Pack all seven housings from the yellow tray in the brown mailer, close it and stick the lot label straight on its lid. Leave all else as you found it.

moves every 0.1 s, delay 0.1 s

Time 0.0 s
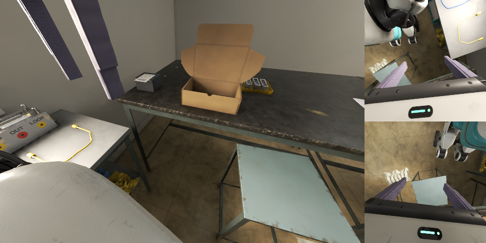C540 R600541238500600500416500554128e602490165 L460525301500600500416500554128e397483270 E533540

hold
R500498500 L500498500
R500494500e500494500 L500494500e500494500
R500488500e500487500 L500488500e500487500
R500483500e500482500 L500483500e500482500
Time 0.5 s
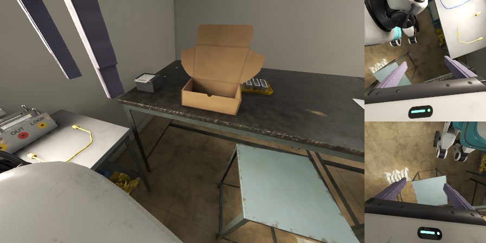C540 R600541238500600500416500554128e602490165 L460525301500600500416500554128e397483270 E533540

R500479500e500480500 L500479500e500480500
R500474500e499478501 L500474500e502478500
R500476500e499478501 L500476500e501478500
R500478500e499478500 L500478500e500479500
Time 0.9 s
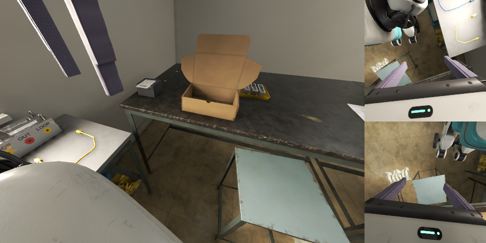C540 R600539238500600500416500554128e602490165 L460523301500600500416500555128e397483270 E533540

R500479500e500479500 L500479500e500479500
R500479500e500480500 L500479500e500479500
R500481500e501480500 L500481500e500480500
R500481500e500480500 L500481500e500480500
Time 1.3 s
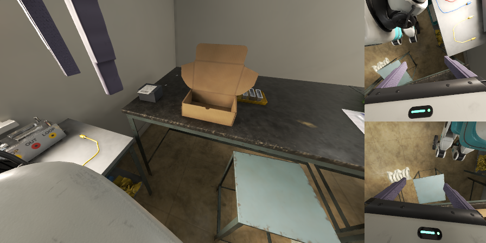C540 R600539238500600500416500554128e602490165 L460523301500600500416500555128e397483270 E533540

R500480500e500480500 L500480500e500480500
R500481500e500480500 L500481500e500480500
R500480500e500480500 L500480500e500480500
R500480500e500480500 L500480500e500480500
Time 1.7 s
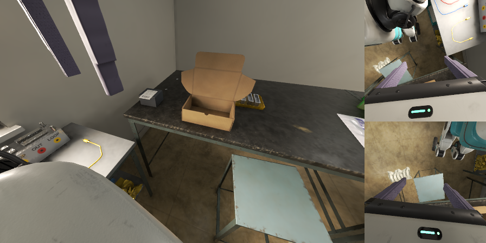C540 R600540238500600500416500554128e602490165 L460523301500600500416500554128e397483270 E533540

R500481500e500480500 L500481500e500480500
R500481500e500480500 L500480500e500480500
R500480500e500480500 L500480500e500480501
R500480500e500480500 L500481500e500480501
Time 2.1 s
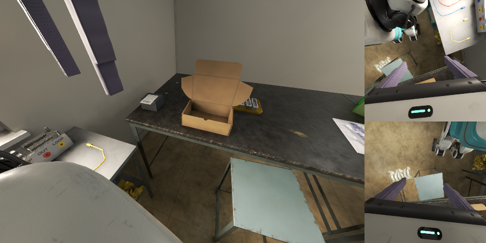C540 R600540238500600500416500554128e601490165 L460523301500600500416500554128e397483270 E533540

R500483500e501481499 L500484500e499481500
R500489500e502485499 L500488500e498484500
R500495500e502492499 L500494500e498491501
hold
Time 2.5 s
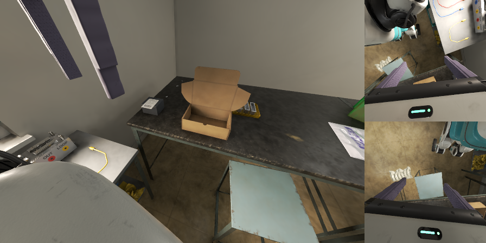C540 R600542238500600500416500554128e602491165 L460526301500600500416500554128e396484270 E533540

hold
R500499500
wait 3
L499500501500498499500
L497501502500496498500
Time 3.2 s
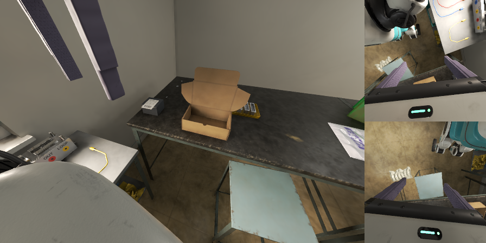C540 R600542238500600500416500554128e602491165 L460525301500600500416500554128e396484270 E533540

L495501503500494497500
L493502504500492496500
L492503505499489494500e488511494
L491504506498487493500e486513493
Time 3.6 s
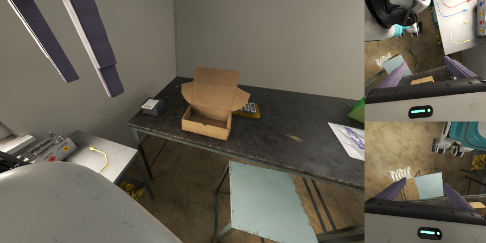C540 R600542238500600500416500554128e602491165 L458526302506600500411505545128e392488269 E533540

L490505506498486492500e485517495
L490507507498485492500
L491509507497484491500
L492510507495483490500
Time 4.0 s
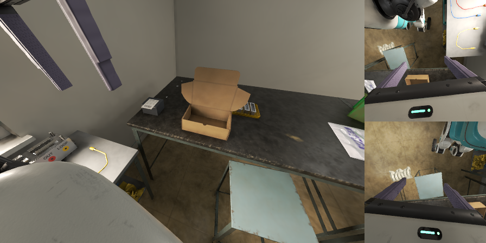C540 R600541238500600500416500554128e602490165 L454529305519598499405518524128e384497267 E533540

L493512507494482489500
L495514507492482489500e483531502
L499515507491483489500e485532506
L502516508490484489500e488532508
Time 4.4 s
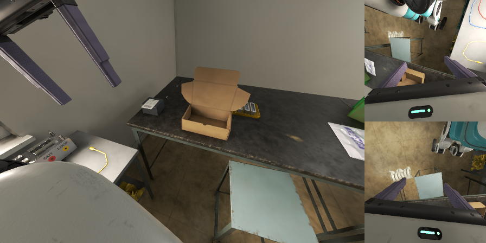C540 R600541238500600500416500554128e602490165 L451534308536593496407536495128e377510268 E533540

L506516507489485490500e490533510
L510516505488486491500e493533515
L514517504487487492500e495533517
L518516503487489493500e498532520
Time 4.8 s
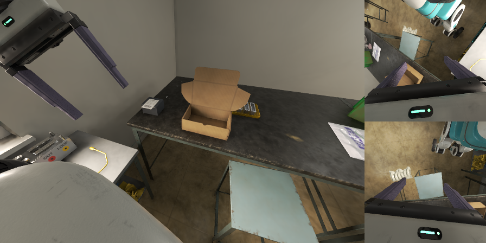C540 R600541238500600500416500554128e602490165 L455543311553584490419547464128e373525273 E533540

L522515501486491494500e502528523
L525513499486492496500e504524524
L527512497487493498500e507520526
L527511495488494499500e509517527
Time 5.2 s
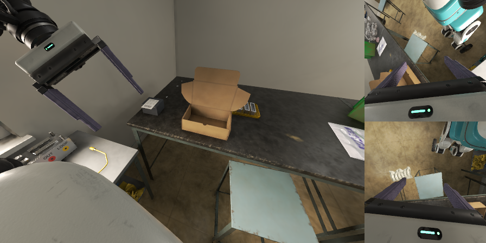C540 R600541238500600500416500554128e602490165 L464548311560577481427544447128e375536284 E533540

L527510494488494501500e510513527
L527508493489495503500e512506526
L526508491490496504500e513503525
L524508490492496505500
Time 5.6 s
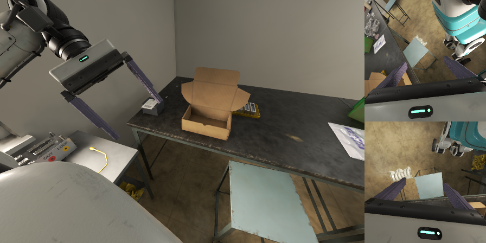C540 R600541238500600500416500554128e602491165 L476552308560575473431531435128e380539295 E533540

L521507491493495506500
L518507491494495507500e513493518
L516508491495495508500e513492517
Re500498499 L514508492496494508500e511487513
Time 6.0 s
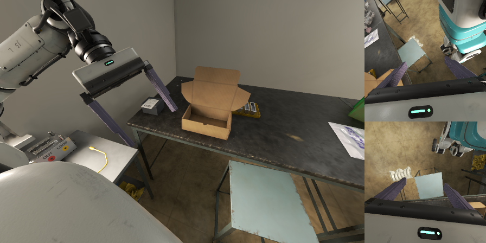C540 R600541238500600500416500554128e602490165 L485555304554578469434517427128e386537304 E533540

L511508494497494508500e509487509
L510507494498493508500e509484508
L509507495498493509500e509482508
L506506497499494507500e507485505
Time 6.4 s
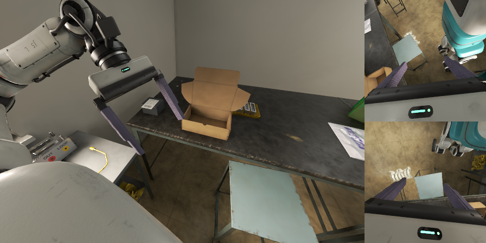C541 R600541238500600500416500554128e602490165 L490559301548582470439507421128e390531308 E533540

L503505498500495506500e505490504
L502504498500496505500e504491503
L502504499500497503500e503493501
L501503500500498502500e502494500
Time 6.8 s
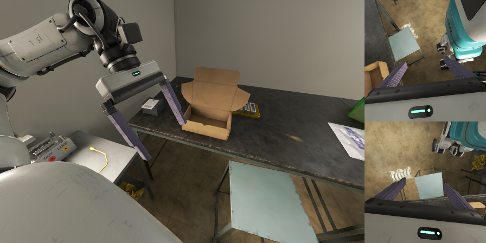C540 R600541238500600500416500554128e602490165 L492561301543586472444501417128e392527309 E533540

L500502500500499502500
L500500500500499501500
hold
hold
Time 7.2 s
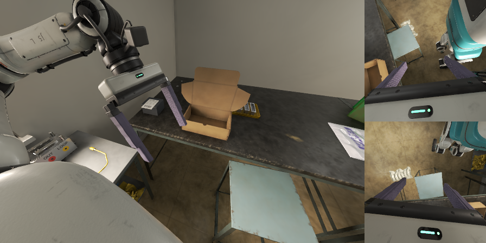C540 R600541238500600500416500554128e602490165 L492562301542587473446500416128e393526309 E533540

hold
hold
R501500499500501500500
R502499497501503500500
R503499496501504500500
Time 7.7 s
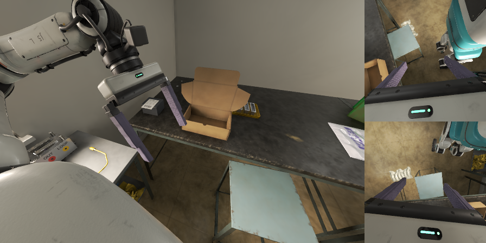C541 R600541237500600501417500556128e602491164 L492561301542587473446500416128e393526309 E533540

R505499494501505500500e497501493
R506499493501507500500e496501490
R507498491502509500500e496503488
R508498489502510501500e496505486
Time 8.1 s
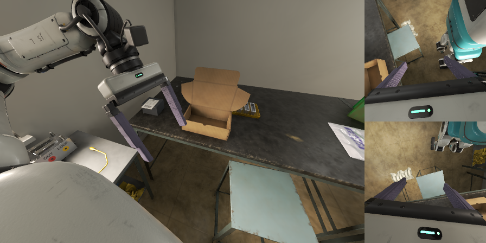C540 R603541234500600503423498564128e601492160 L492562301542587473446500416128e393526309 E533540

R508499488502511501500e495506485
R509500487503513501500e495507484
R509500486503514502500e495509482
R509501485503514503500e495510482
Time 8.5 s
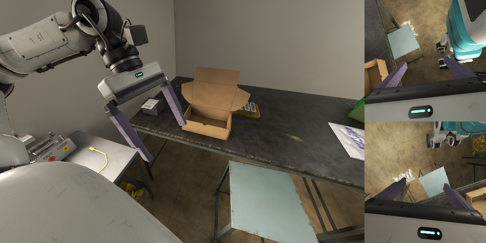C540 R607540229498600508437493578128e599495152 L492561301542587473446500416128e393526309 E533540

R508502484503515503500e495511481
R508503484504516504500e495513481
R507504485504516505500e496516481
R506506486504516505500e497518482
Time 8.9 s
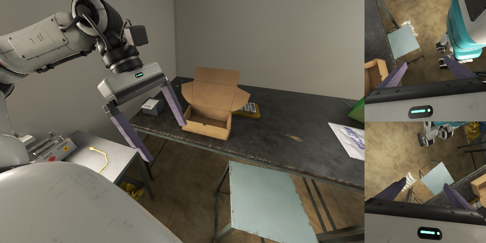C540 R610542222494599515458484589128e597502144 L492561301542587473446500416128e393526309 E533540

R505507486504516506500e497519483
R504508488504516507500
R503510490504515508500
R502511492504515509500e500524487
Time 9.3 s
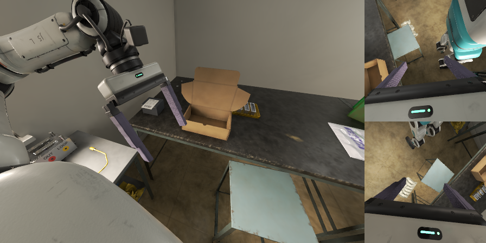C540 R612545217488596524483475595128e596511137 L492561301542587473446500416128e393526309 E533540

R500512494504514509500e503527490
R499512496503513510500e504527492
R497512499502512510500e505525495
R496513502502511510500e506526497
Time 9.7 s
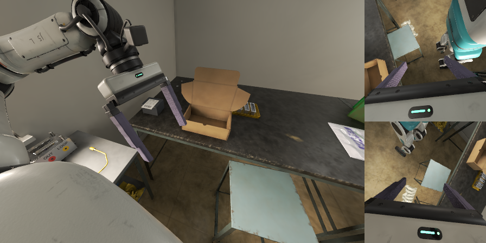C540 R611551215478592533509468594128e597522133 L492561301542587473446500416128e393526309 E533540

R495513504502510510500e507525500
R495511506501509510500e508523502
R494510508500508510500e510521505
R493510509500507510500e510521506
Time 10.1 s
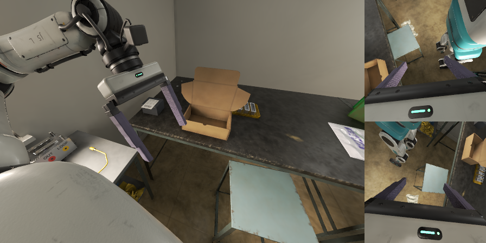C540 R609556218470588538525469592128e600533133 L492561301542587473446500416128e393526309 E533540

R492509510499506509500e510518507
R491507511498505508500e511515509
R491506512498504507500e511513510 Le500500500
R491505511497504507500e510512510 L500500500e500499500
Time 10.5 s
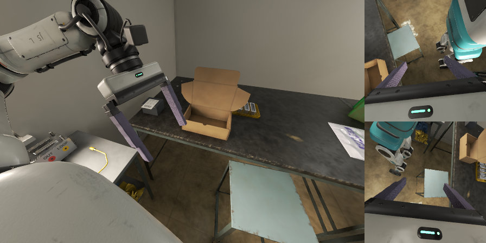C540 R605559222463584538536475590128e605540137 L492561301542587473446500416128e393526309 E533540

R491504511497504506500e509508511
R492504510496504505500e509507510 Le499502500
R492503510496504504500e509506511 Le500499500
R493502509496503504500e507503509
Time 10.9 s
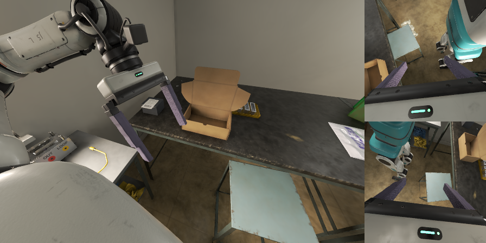C540 R602561227458583536543483589128e609543142 L492561301542587473446500416128e393526309 E533540

R493502508496503503500e507501510
R494501507496503502500e507501510 Le500500500
R494500506496503502500e506499509
R495500505496503501500e504498508
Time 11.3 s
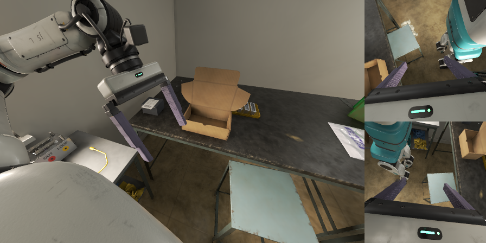C540 R599561230457584533548491587128e612543146 L492561301542587473446500416128e393526309 E533540

R496501504496503501500e504498507
R497500503496503501500e503497506
R497500503496502500500
R498500502497502500500
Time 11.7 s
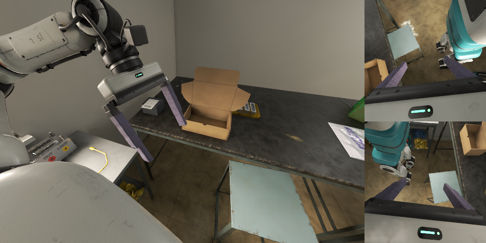C540 R597561232457586529551497586128e614541149 L492561301542587473446500416128e393526309 E533540

R498500502498502500500
R499500502498502500500
R499500501
R499500500499501500500
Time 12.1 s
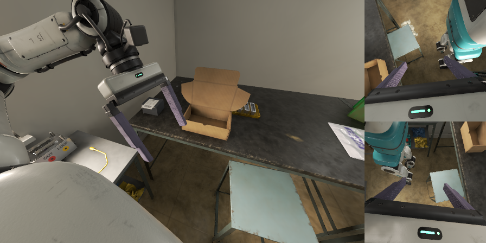C540 R597561232458586527554500584128e615540150 L492561300542587473446500416128e393526309 E533540

hold
R500500500
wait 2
B500500501
B501500507
B503500516
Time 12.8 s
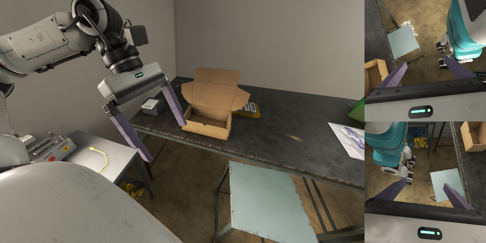C540 R597561232458587527554500584128e615540150 L492561301542587473446500416128e392526309 E533540

B505500526
R500500502 B507500535
B508500544
L499500500 B509501552
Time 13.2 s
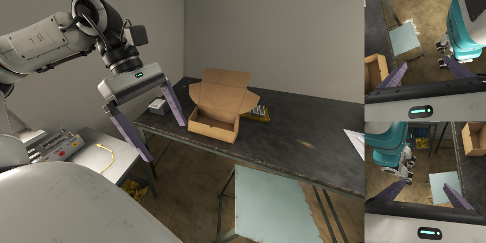C540 R597561233458587527554500584128e615540150 L492561301542587473446500416128e393526309 E533540

B511501559
B512501565
B513501570
B513501574
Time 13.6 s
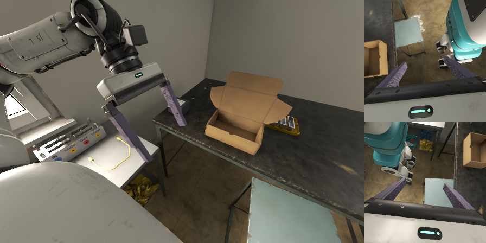C540 R597561233458587527554500584128e617540154 L491561300542587473446500416128e390526307 E533540

B514501578
B514501580
R500500501 B515501580
B515501580
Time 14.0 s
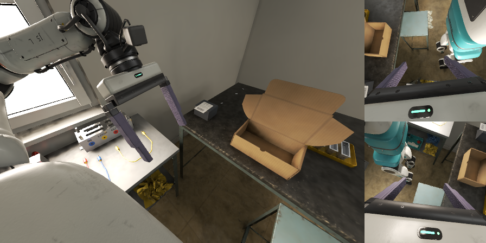C540 R597561233458587527554500584128e615540150 L491561300542587473446500416128e392526309 E533540

B514501579
B513501576
B513501572
B513501567
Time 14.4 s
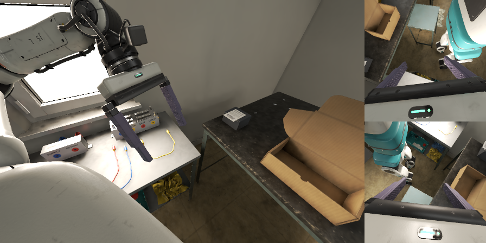C540 R597561233458587527554500584128e615540150 L491561300542587473446500416128e393526309 E533540

B511500562
B510500555
B508500548
R500500499 B507501539
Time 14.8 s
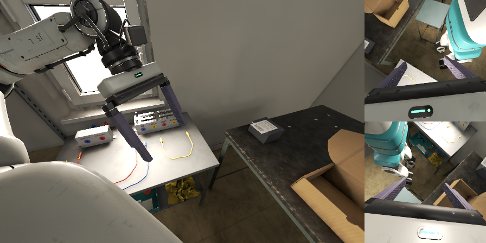C540 R597561233458587527554500584128e616540153 L491561300542587473446500416128e391526308 E533540

B506500530
R500500499 B504500521
L501500500 B502500512
R500500498 B502500501
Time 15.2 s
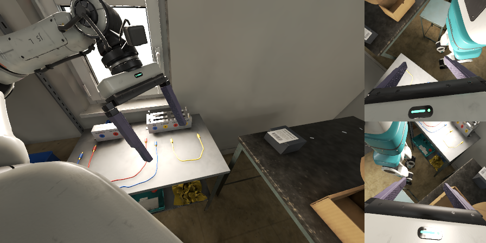C541 R597561233458587527554500584128e615540150 L491561300542587473446500416128e392526309 E533540

B505500490
L501500500 B511500479
B517500469
B523499458
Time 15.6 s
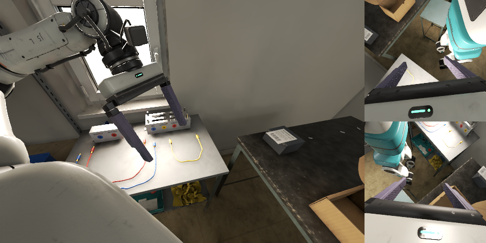C540 R597561232458587527554500584128e615540149 L492561301542587473446500416128e395526312 E533540

L501500500 B528498448
L502500500 B532498440
R501501499 B536498434
B539498429
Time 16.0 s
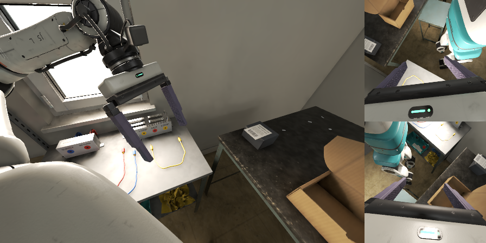C540 R597561232458587527554500584128e614540148 L492561301542587473446500416128e397526314 E533540

B541497424
B541497422
B541497422
B541497424
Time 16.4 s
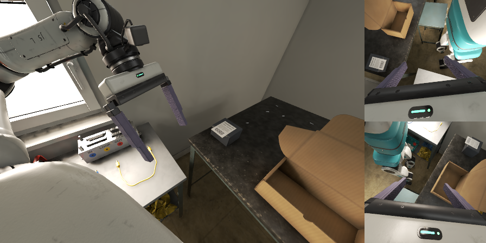C541 R597562232458587527554500584128e614540147 L492561300542587473446500416128e397526314 E533540

B540497427
B537498431
B533498437
B529498446
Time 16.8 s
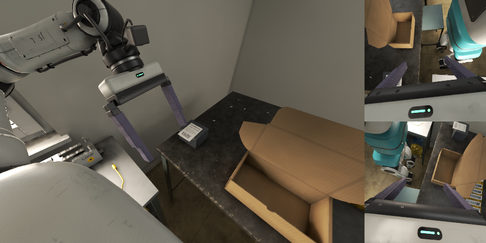C541 R597562232458587527554500584128e614540148 L492561300541587473446500416128e396526313 E533540

B524499455
R500500500 B519499464
R499499500 B513500475
L499500499 B507500486
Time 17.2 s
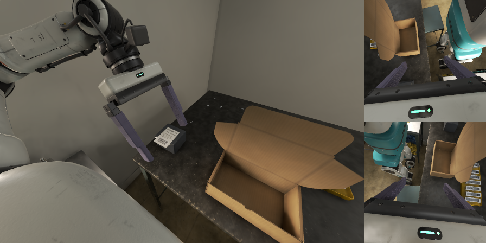C541 R597561232458587527554500584128e614540149 L492561300541587473446500416128e394526310 E533540

R499499501 L498500499 B506500496
B515500501
B529500501
B537500500
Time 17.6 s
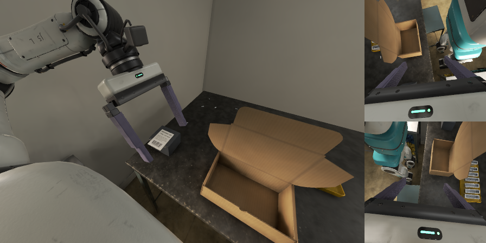C540 R597561233458587528554499584128e615540150 L492561301542587473446500416128e393526310 E533540

R502502502 L502501503 B533500500
B519500500
hold
hold
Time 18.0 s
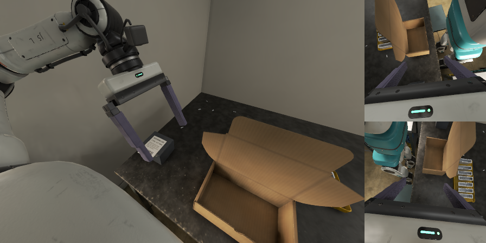C541 R597562232458587527554500584128e614540149 L492561300542587473446499416128e392526309 E533540

hold
hold
hold
hold
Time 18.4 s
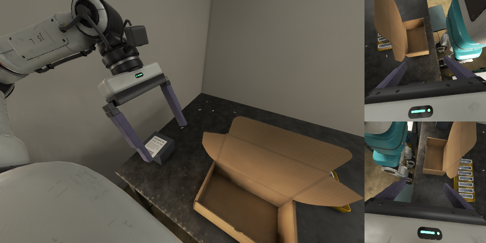C541 R597561232458587527554500584128e615540149 L492561300542587473446500416128e393526309 E533540

hold
E488499
E462496
E429492
